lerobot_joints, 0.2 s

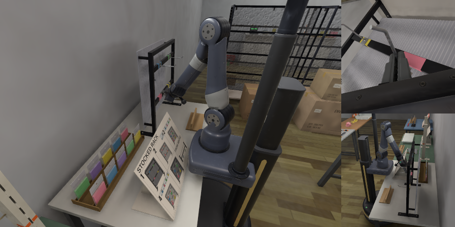R joints 24 18 128 54 -30 -87, 400 -247 260, 50 -66 -55, 19 71 -68, 4. Torso joints 510. Base. Camera 87 706 749, 25 -81 -53, -95 -30 1
{"j1.pos": 23.7, "j2.pos": 18.3, "j3.pos": 127.8, "j4.pos": 53.6, "j5.pos": -30.0, "j6.pos": -86.9, "grip.pos": 3, "t1.pos": 509.8, "forward.pos": 0.0, "left.pos": 0.0, "turn_left.pos": 0.0}

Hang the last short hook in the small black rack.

{"j1.pos": 23.9, "j2.pos": 19.6, "j3.pos": 127.5, "j4.pos": 51.4, "j5.pos": -30.8, "j6.pos": -84.5, "grip.pos": 0, "t1.pos": 509.8, "forward.pos": 0.0, "left.pos": 0.0, "turn_left.pos": 0.0}
